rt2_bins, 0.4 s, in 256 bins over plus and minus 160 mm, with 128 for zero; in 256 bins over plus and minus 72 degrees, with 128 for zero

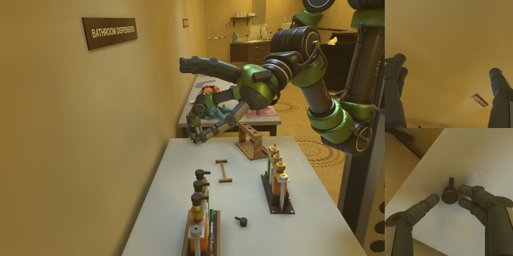R 627 -428 26, 0 0 -100, -76 65 0, 30, tips 0 -24 145, 12 23 146, -12 22 146. L 512 494 521, 96 28 -8, -25 64 -72, 126, tips 0 75 145, 12 -74 147, -12 -74 147. Base. Camera 466 965 653, 11 -92 -37, -99 -10 -7

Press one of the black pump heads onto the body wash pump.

0 128 128 128 128 128 128 214 128 133 128 128 123 128 128 122 128 128 128 128 128 128 128 0 128 128 128 128 128 128 128 128 128 128 128 128
